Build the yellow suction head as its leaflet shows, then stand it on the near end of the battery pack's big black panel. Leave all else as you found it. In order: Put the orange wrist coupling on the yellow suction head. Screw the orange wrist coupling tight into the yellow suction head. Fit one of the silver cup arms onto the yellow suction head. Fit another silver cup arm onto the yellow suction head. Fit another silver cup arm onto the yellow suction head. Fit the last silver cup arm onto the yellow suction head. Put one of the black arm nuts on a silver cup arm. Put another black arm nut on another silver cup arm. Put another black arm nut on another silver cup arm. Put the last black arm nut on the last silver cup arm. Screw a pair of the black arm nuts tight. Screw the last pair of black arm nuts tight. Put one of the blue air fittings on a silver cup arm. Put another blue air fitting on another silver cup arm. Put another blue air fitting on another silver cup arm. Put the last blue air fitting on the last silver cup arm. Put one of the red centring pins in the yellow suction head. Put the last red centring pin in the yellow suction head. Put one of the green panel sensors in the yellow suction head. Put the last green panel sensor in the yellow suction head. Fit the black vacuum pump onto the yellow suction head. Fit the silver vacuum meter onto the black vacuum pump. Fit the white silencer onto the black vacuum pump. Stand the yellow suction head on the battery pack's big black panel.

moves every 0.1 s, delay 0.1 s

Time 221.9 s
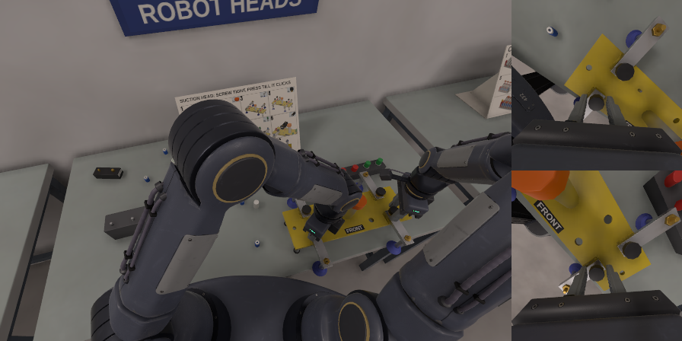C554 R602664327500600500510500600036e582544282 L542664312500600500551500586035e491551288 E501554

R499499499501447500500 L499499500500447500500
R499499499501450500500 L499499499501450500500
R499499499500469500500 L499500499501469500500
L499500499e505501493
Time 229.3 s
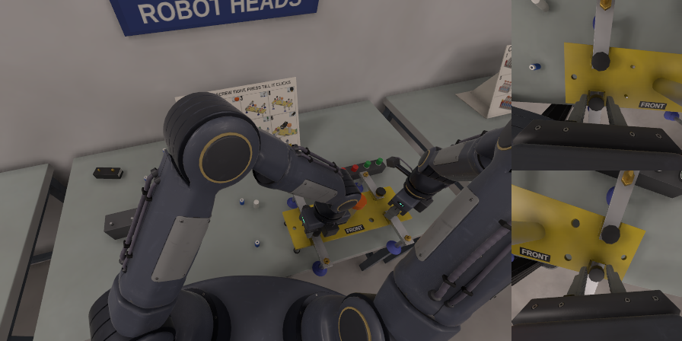C554 R603664327500600500568500573036e579544285 L542664312500600500590500543035e488552293 E501554

R499499499500447500500 L499500499500446500500
R499499500500447500500 L499500499501446500500
R499499499500451500500e506501496 L499499499501447500500
R499499499500470500500 L499499499500448500500
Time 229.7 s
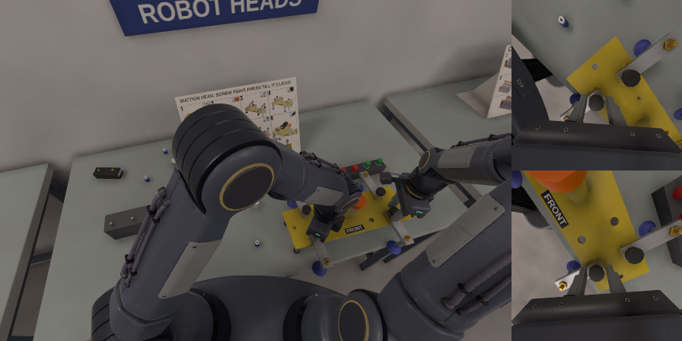C554 R603665327500600500506500600036e582545282 L542665312500600500541500591035e492551287 E501554

R498499499501489500500 L498500499500452500500
L499500499500468500500
hold
R499499499500501499500
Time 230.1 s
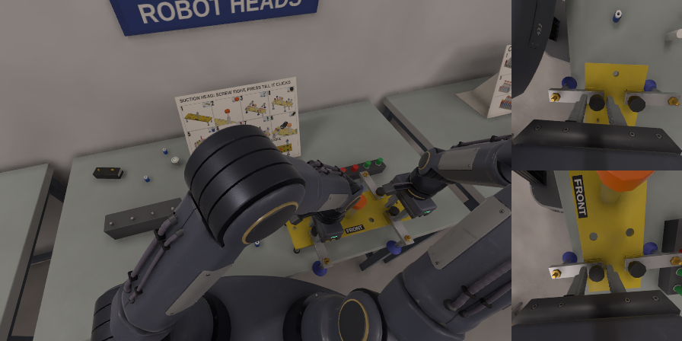C554 R602664327500600500478500598036e583545282 L542664312500600500476500597035e496551279 E501554

R499499499500501499465 L499499500500501500465
L499499499
hold
hold
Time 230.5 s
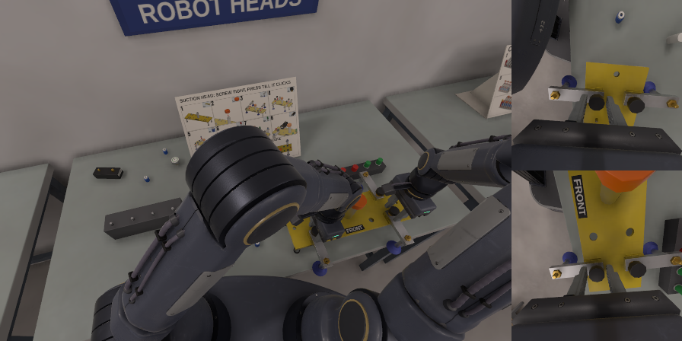C554 R602664327500600500479500598036e583545282 L542664312500600500476500597035e496551279 E501554

hold
hold
hold
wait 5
R499499499500522500500 L499499498500522500500
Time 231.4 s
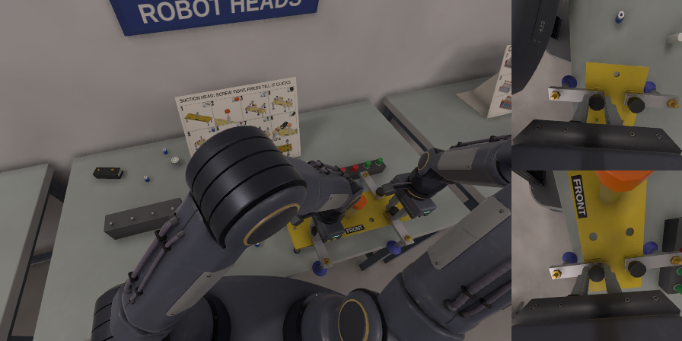C554 R602664327500600500479500598027e583545282 L542664312500600500476500597026e496551279 E501554

R499499499500545500500 L499499498500545500500
R499499499500554500500 L499499498500555500500
R499499499500555500500 L499499498500557500500
R499499499500554500500 L499499499500555499500
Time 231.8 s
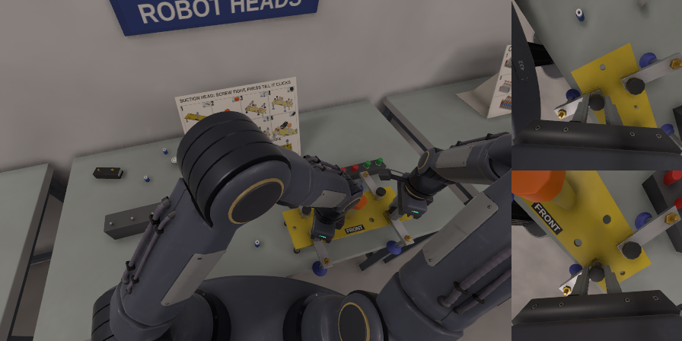C554 R602664327500600500549500587027e579544284 L542664312500600500548500588026e492551286 E501554

R499499499500554500500 L499499499500555499500
R499499499500554500500e485500512 L500499499500556500500
R499499499500554500500 L500499499500555500500
R499499499500555500500 L500499499499556500500
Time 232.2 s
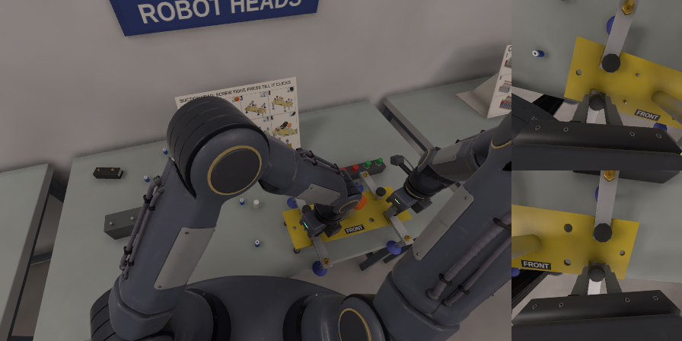C554 R603665327500600500596500526027e573544289 L542665312500600500597500526026e487552294 E501554

R499499499500556500500 L500499499499557500500e487509524
R499499499500554500500 L500500499500555500500
R499499499500555500500e481504515 L500500499500556500500
R499499499500555500500 L501500499500556500500
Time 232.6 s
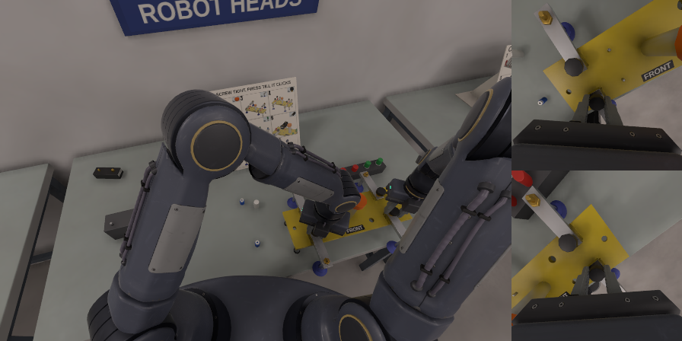C554 R603665327500600500585500448027e566545294 L542665312500600500585500447026e482556303 E501554

R499499499500555500500 L501500499499556500500
R499499499500554500500 L501500499499555500500
R499499499500554500500e478509517 L501500499500556499500
R499499499500555500500 L501500499500556499500
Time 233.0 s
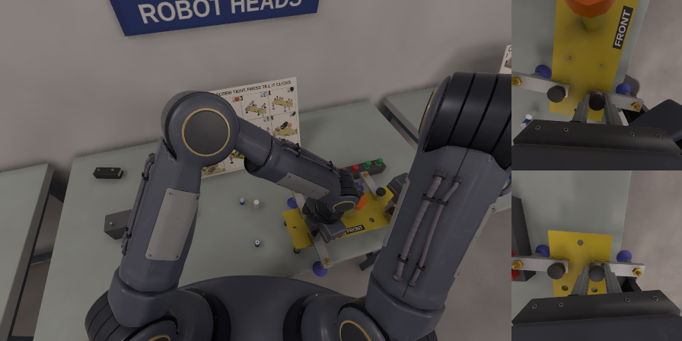C554 R603665327500600500520500402027e558548300 L542665312499600500518500402026e479560311 E501554

R499499499500554500500 L501500498499555499500
R499499499500554500500 L501500498499555499500e492516518
R499499499500553500500 L501500498499555499500
R499499499500548500500 L501500498499556500500
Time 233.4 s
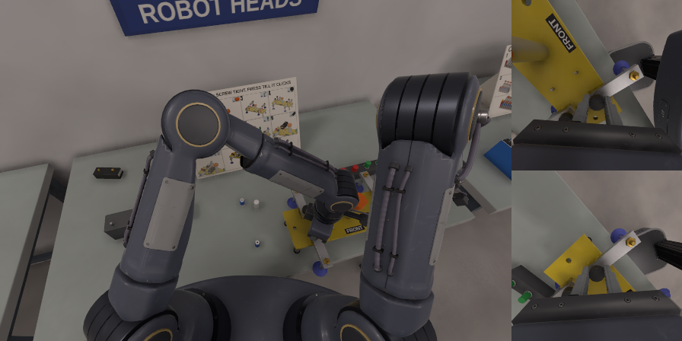C554 R603665327500600500446500416028e549552307 L542665312499600500441500419026e475566317 E501554

R499500499500541500500e482514514 L501500498499555500500
R500500499500538499500 L501500498499549500500
R500500499500537499500 L500500499500541500500
R499500499500538500500 L499500500500538500500
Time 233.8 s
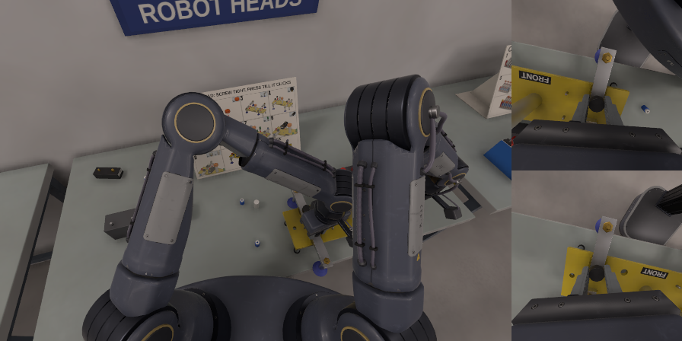C554 R603664327500600500409500457027e543557312 L542665312499600500403499475027e474571322 E501554

R499500499500537500500 L500500500500538499500e495512510
R500500498500537500500 L500500500500537499500
R499500498500537500500 L500500500500537500500
R499500498500537500500 L500500499500537500500
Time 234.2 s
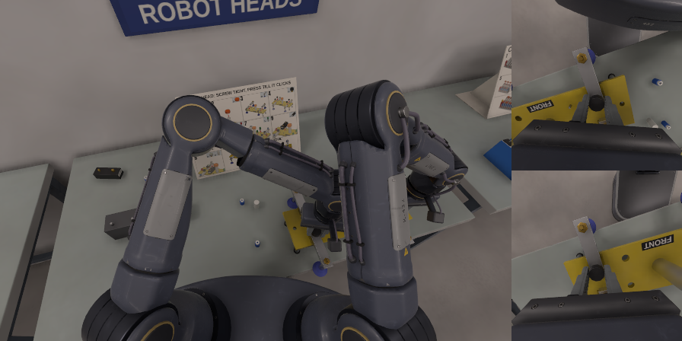C554 R603665327500600500400500502027e540561315 L542665312500600500402500521027e472574324 E501554

R499500498500535500500e489516510 L500500499500538500500
R499500499500522500500 L500500499500537499500
L500500499500535499500
L500501498500523500500
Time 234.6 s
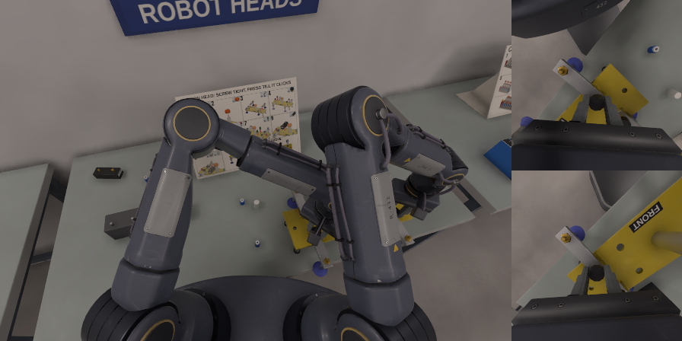C554 R603665327500600500408500539027e536566318 L542665312500600500429500570027e471578327 E501554

hold
hold
hold
L499499499500500500500
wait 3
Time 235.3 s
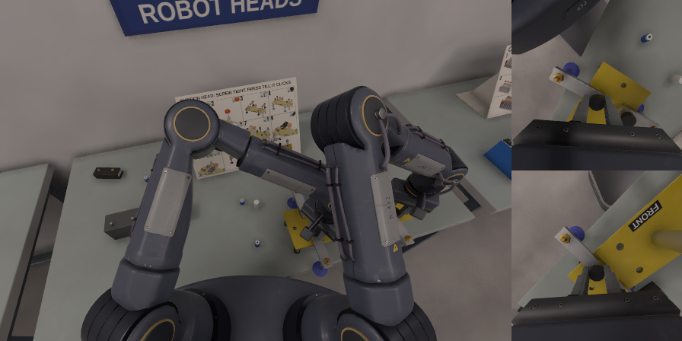C554 R603665327500600500408500540027e536566318 L542665312499600500435499576026e471579327 E501554

R499500499500501500513 L499499499500500500513
hold
hold
hold
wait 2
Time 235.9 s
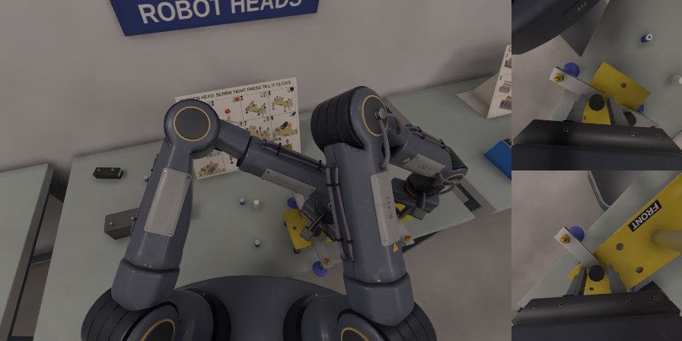C554 R603665327500600500408500540040e536566318 L542665312499600500435499576039e471579327 E501554

R499494498
R499483498500498500500
R492472495500491500500 L499495499
R477468485500478500500 L499483498500498499500
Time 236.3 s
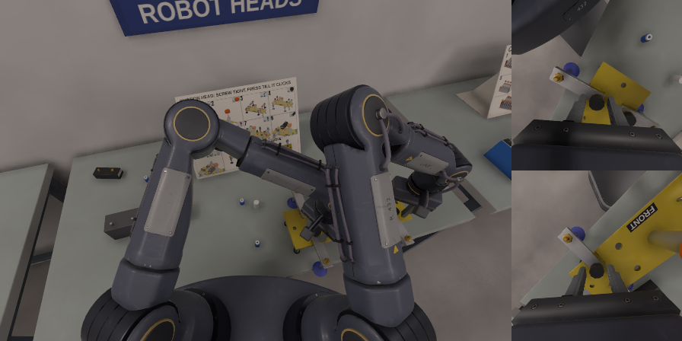C554 R601659326500600500406500535040e533562314 L542664312499600500435500576039e470578327 E501554

R462471475500466500500 L492472499500491499500
R454481470500458500500 L474466502500475500500
R453490469500454500500e474473449 L459468506500462500503
R454496470500451500500 L452474508500454500500
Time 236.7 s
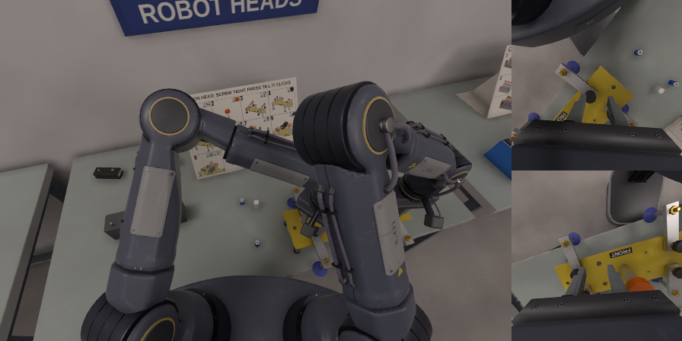C554 R584650316500600500402500479040e522549294 L533651313500600500414500551039e459568323 E501554

R457498472500451500500 L451482507500451500505
R460500475499452500500 L454487506500450501500e460475478
R461501478499453500500 L458490505500451501500
R460503481500452500500 L459491506500451500500
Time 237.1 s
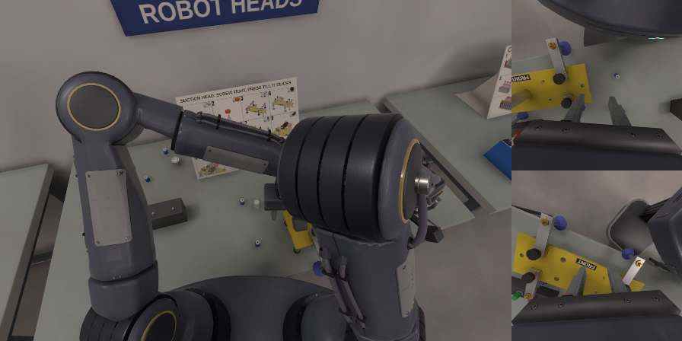C554 R567650305500600500441500419040e518541271 L514645317500600500402500481044e442556314 E501554

R460504484500452500500 L461492505500452500503
R459505488499452500500 L462493505499451500500
R459506491499453500500 L463493506499451501500
R458508494500452501500 L462493506500450501500
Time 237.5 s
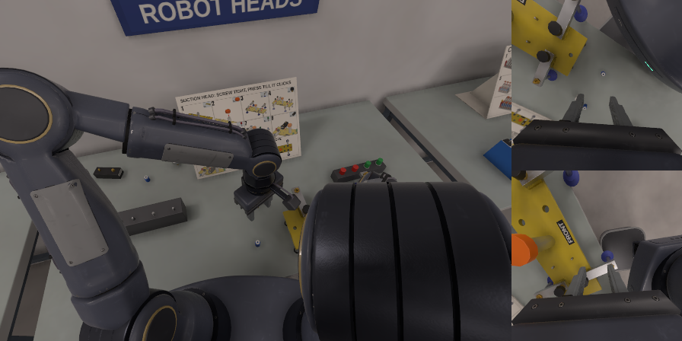C554 R550653300501600500508500400040e520537255 L498642320500600500439500421047e431547300 E501554

R459509498500452501500 L462493505500451500503
R459511502500453501500 L463493505500452500500
R458512506500453501500 L463493505500452501500
R457514509500453501500 L462493505500452501500
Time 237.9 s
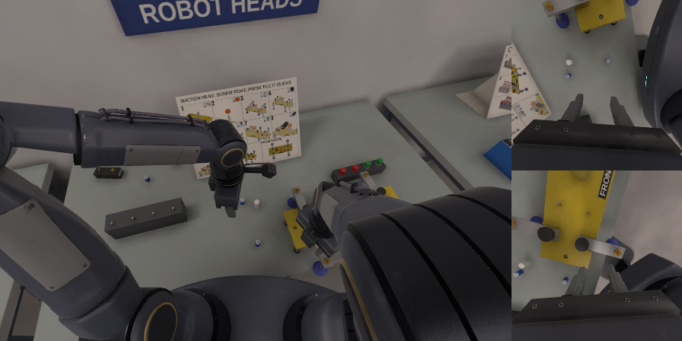C554 R532657301501600500571499430040e524536255 L482639322500600500507500400050e424542286 E501554

R455516512500453501500 L461493505500452500500
R453518514500453501500 L460493506500452500500
R453521515500455501500 L458493507500452501500
R456524515500461501500 L454494507500451501500
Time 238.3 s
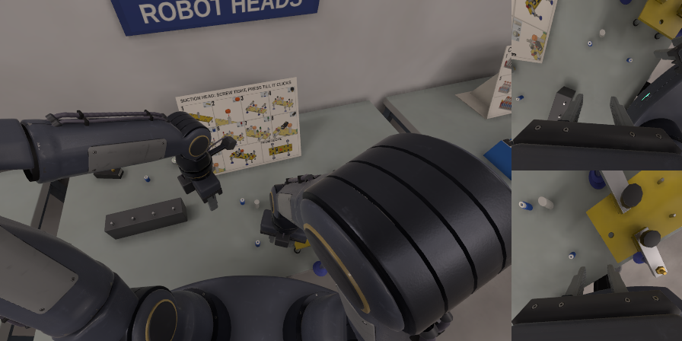C554 R512665307501600500600499492040e519539267 L464637325500600500571500429050e421539273 E501554

R463525512500469501500e476518529 L452495507500453500500
R476521508500479501500 L452498506500458500500
R488516504500488501500 L457502505500465501500
R497508501 L471507504500477501500
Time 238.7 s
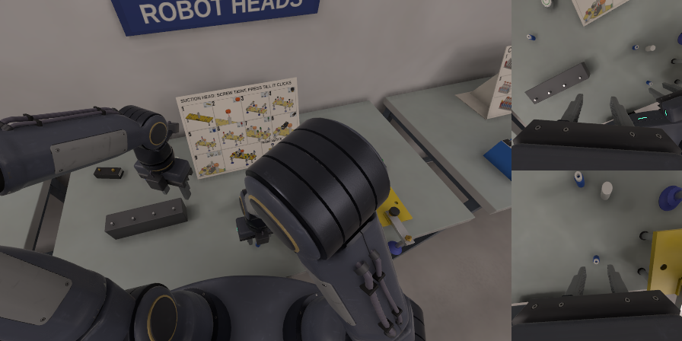C554 R501674311501600500597499525040e512545276 L446636328501600500598499480050e420538266 E501554

L484508502500487501500
L494504500500494501500
L500500499
L501499499
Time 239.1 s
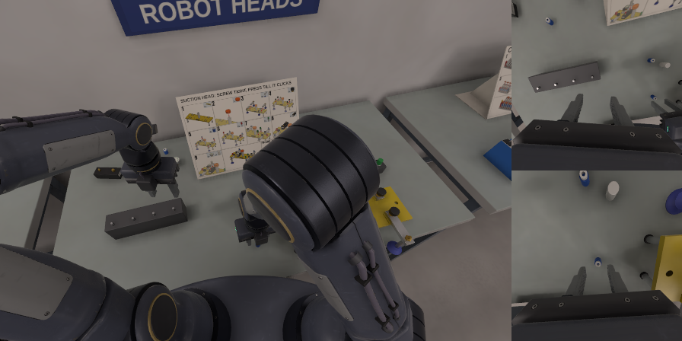C554 R501675311500600500596500527040e511546278 L440638330500600500600500497050e419538266 E501554

hold
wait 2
R502500500 L503499499
R503500500
hold
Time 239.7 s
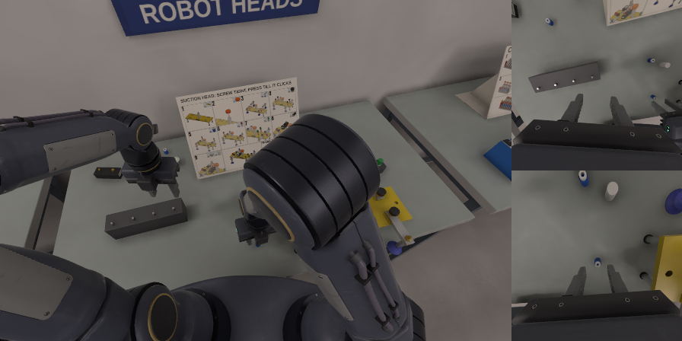C554 R501675311500600500596500526040e511546278 L440638330500600500600500497050e420538267 E501554

hold
L501499499
hold
R501508500
R501521500
R502527500
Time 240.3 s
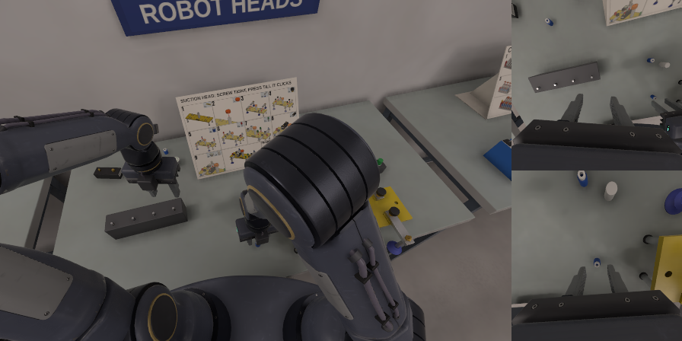C554 R501676311500600500596500526040e511547279 L440638330500600500600500497050e419538267 E501554

R502524499
R501515498
hold
hold
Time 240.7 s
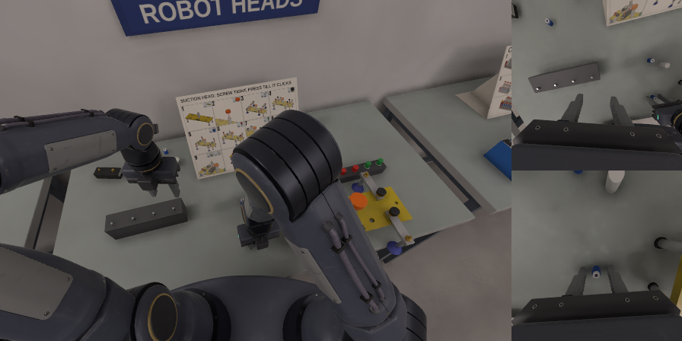C554 R502686311500600500596500526040e508553288 L440638330500600500600500497050e420538266 E501554

R501499499500499500461
hold
hold
hold
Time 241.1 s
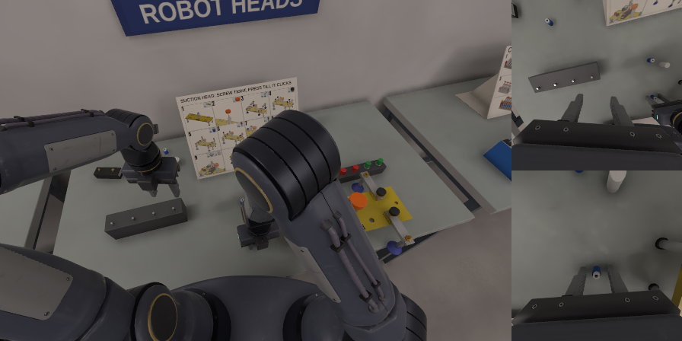C554 R502686311500600500596500527040e508553288 L440638330500600500600500497050e420538267 E501554

hold
hold
hold
hold
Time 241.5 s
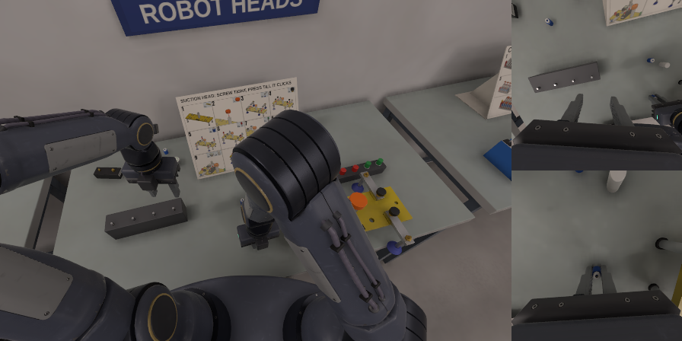C554 R502686311500600500596500527015e508553288 L440638330500600500600500497050e420538267 E501554

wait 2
R501487499
R503472499
R510457499
R520450499
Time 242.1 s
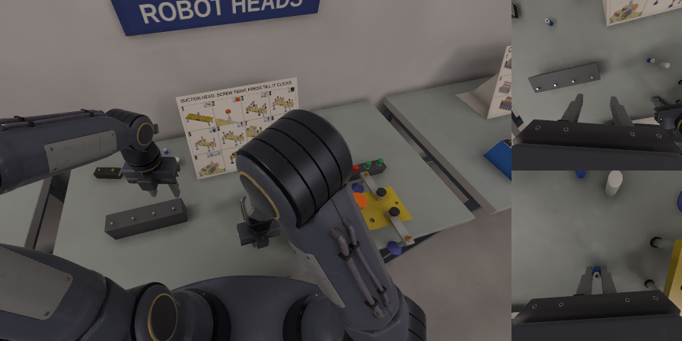C554 R503678311500600500596500527015e513546280 L440638330500600500600500497050e420538266 E501554

R534452499
R547458499
R557468498e547481476
R562477497
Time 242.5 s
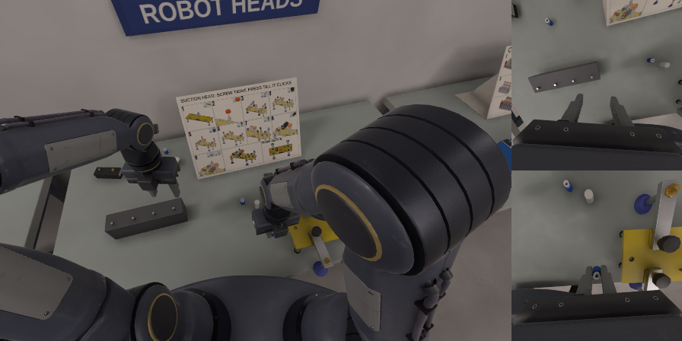C554 R518659311499600500596501527015e533535267 L440638330500600500600500497050e419538267 E501554

R564485497
R567489497
R567492497
R566493497e540500488
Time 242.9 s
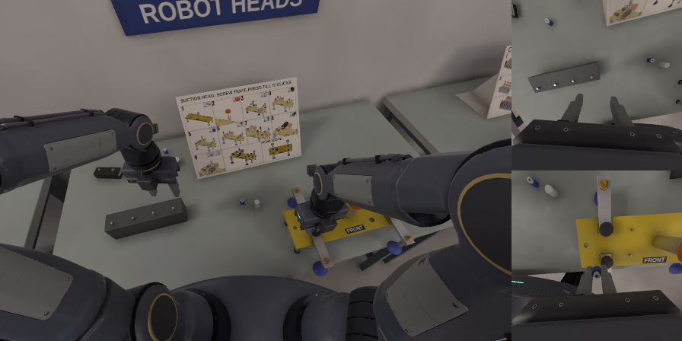C554 R544653310499600500596501527015e553532262 L440638330500600500600500497050e419538267 E501554

R567494497e537502488
R567494498e536504488
R568494498e533505489
R567495497e523504495
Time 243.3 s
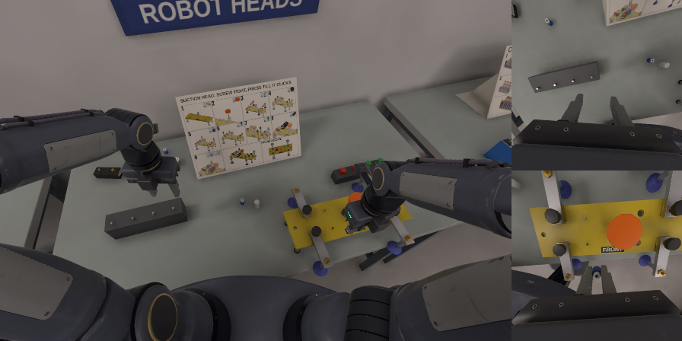C554 R572650309499600500596501527015e569534256 L440638330500600500600500497050e419538267 E501554

R564498497e505502509
R562502498e495501524
R554509499e494503536
R545516499e500507542
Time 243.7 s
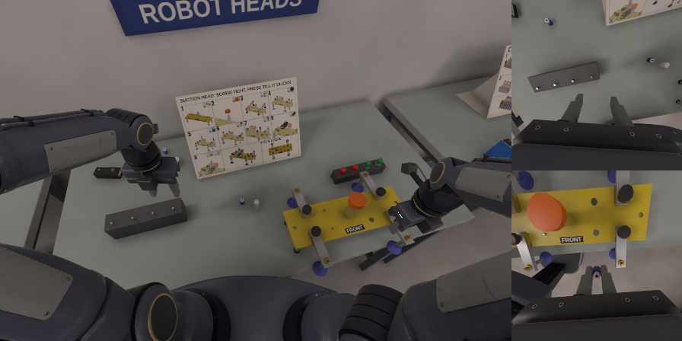C554 R598650308499600500596501527015e570535265 L440638330500600500600500497050e419538267 E501554

R531520498e504509538
R515521498
R504516499
R500507499
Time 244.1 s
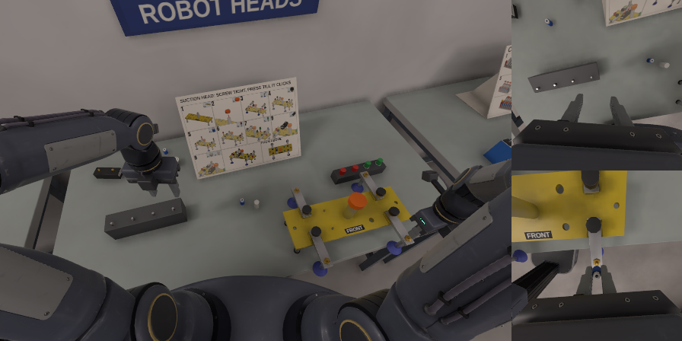C554 R608658308500600499596500527015e572538276 L440638330500600500600500497050e419538267 E501554

hold
hold
hold
hold
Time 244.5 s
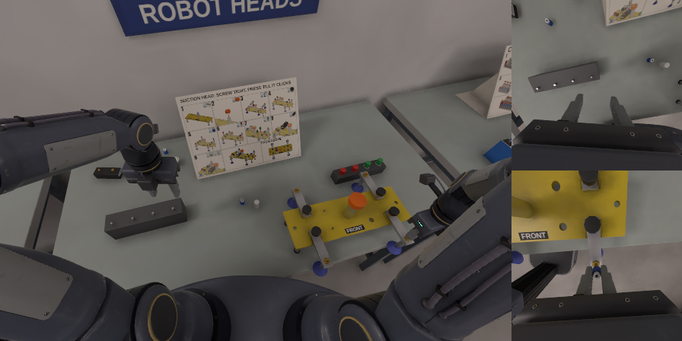C554 R608660308500600500596500527015e572539277 L440638330500600500600500497050e419538267 E501554

R499499499
R498499499
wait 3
R500500500
R500502500
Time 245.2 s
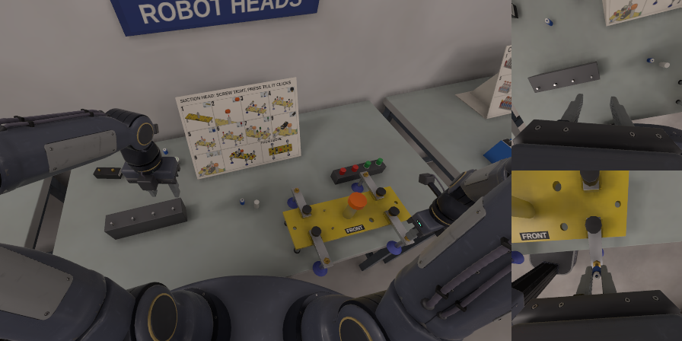C554 R608660308500600500596500527015e572539277 L440638330500600500600500497050e419538267 E501554

R500503500
R500504499
R500505499
R500506499
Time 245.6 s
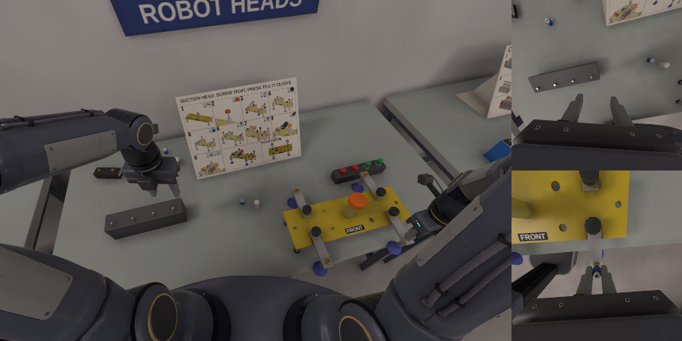C554 R608662308500600500596500527015e573540279 L440638330500600500600500497050e419538267 E501554

R500505499
R500505499
R499505499
R500505499
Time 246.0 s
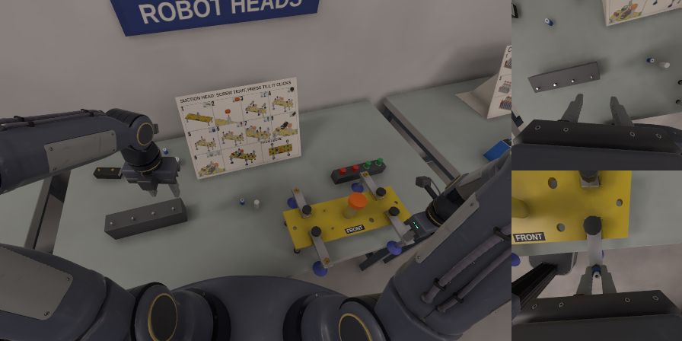C554 R608664308500600500596500527015e573541282 L440638330500600500600500497050e419538267 E501554

R500506499
R500508499
R500510499
R500510499
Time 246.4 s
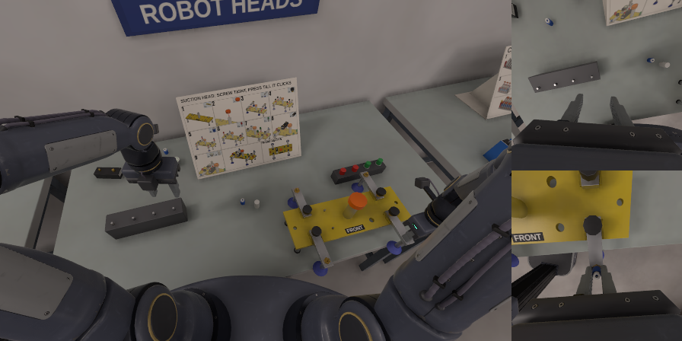C554 R609665308500600500596500527015e574541283 L440639330500600500600500497050e420538267 E501554

hold
R500508499500500500500
hold
R500507499
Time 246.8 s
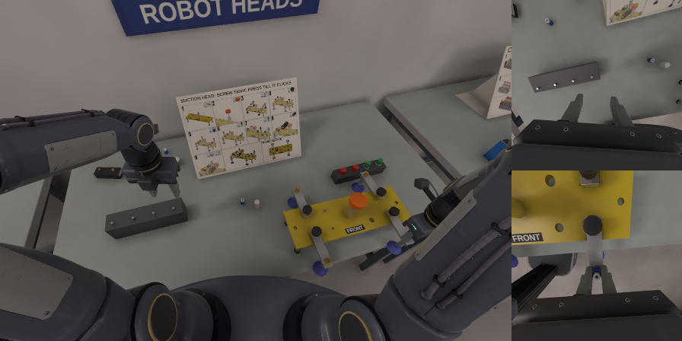C554 R608666308500600500596500527015e575541283 L440639330500600500600500497050e419538267 E501554

R500506499
R500503499
R500500499500500500513
hold
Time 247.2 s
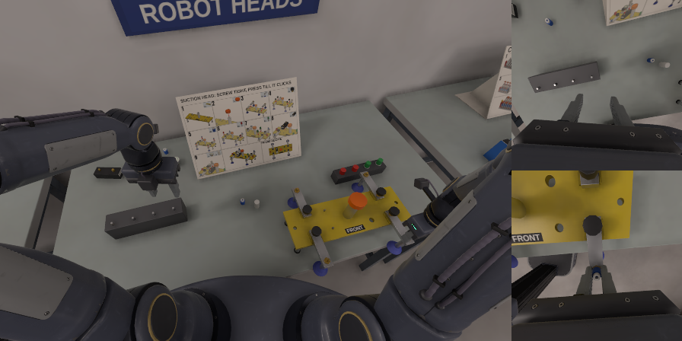C554 R608665308500600500596500527015e574541282 L440638330500600500600500497050e419538267 E501554

hold
hold
hold
R500499499
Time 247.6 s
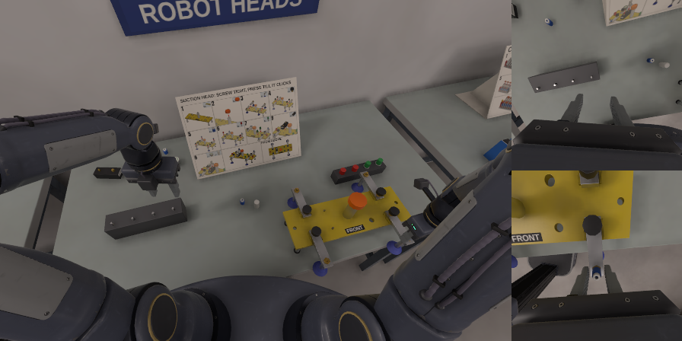C554 R608666308500600500596500527028e574541282 L440638330500600500600500497050e419538267 E501554

R500496499 L499501501
R500484499500501500500 L495506511501499499500
R500469500500504500517 L489511524502498499497
R498452503500512500500e494485453 L483518537503497500500
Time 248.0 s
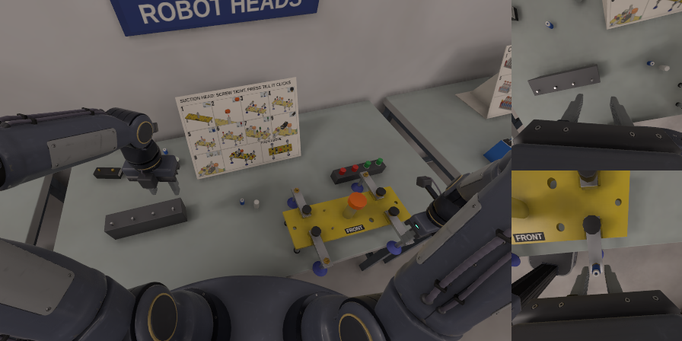C554 R608659308500600500597500524028e572538276 L438641335500600501600500498050e418539272 E501554

R497444507500520500522e507489439 L480522547504495500500e490517542
R497446513500523500500e514496449 L478524552505494500500
R498456518500522500500 L476525555506493501500
R497480517499516500500 L475526557507493501493
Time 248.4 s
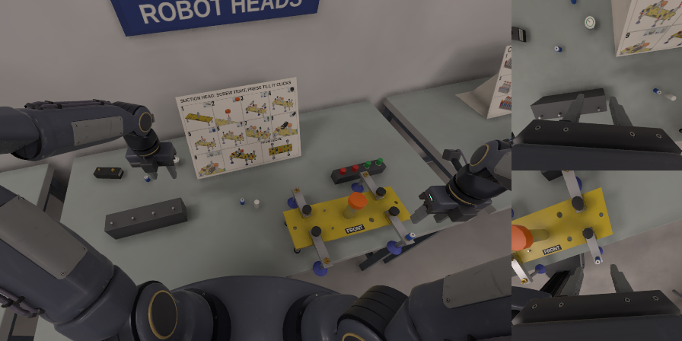C554 R607637314500600501600500495050e575536256 L429651357500600507600500507047e415548290 E501554

R497502511499508500500 L476526556508492501491
R498507505500503500500 L476526556508492501500
L476525556507492501500
L476524556507493502500
